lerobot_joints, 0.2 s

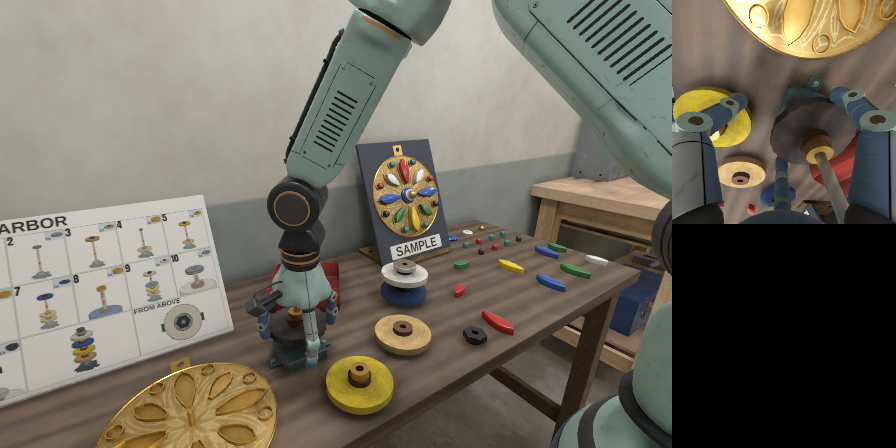R joints -34 29 115 -20 26 62, 374 246 71, 10 -2 -99, 98 -18 10, 109, tips 0 -55 149, 58 30 147, -59 30 147. Torso joints 263. Base. Camera -69 425 440, 82 -46 -33, -49 -87 -1
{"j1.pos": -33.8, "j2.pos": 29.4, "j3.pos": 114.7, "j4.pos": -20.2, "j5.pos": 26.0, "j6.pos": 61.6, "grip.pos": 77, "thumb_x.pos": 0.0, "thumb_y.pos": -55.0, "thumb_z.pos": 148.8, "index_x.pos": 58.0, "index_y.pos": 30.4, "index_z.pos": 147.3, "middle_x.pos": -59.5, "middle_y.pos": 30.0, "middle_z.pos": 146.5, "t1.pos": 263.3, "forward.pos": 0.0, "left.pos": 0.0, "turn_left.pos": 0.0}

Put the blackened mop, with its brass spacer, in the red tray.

{"j1.pos": -36.2, "j2.pos": 26.5, "j3.pos": 117.9, "j4.pos": -35.4, "j5.pos": 24.5, "j6.pos": 77.1, "grip.pos": 65, "thumb_x.pos": 0.0, "thumb_y.pos": -55.1, "thumb_z.pos": 148.4, "index_x.pos": 36.9, "index_y.pos": 21.1, "index_z.pos": 147.9, "middle_x.pos": -36.4, "middle_y.pos": 20.9, "middle_z.pos": 147.2, "t1.pos": 263.3, "forward.pos": -0.2, "left.pos": 0.0, "turn_left.pos": 0.0}
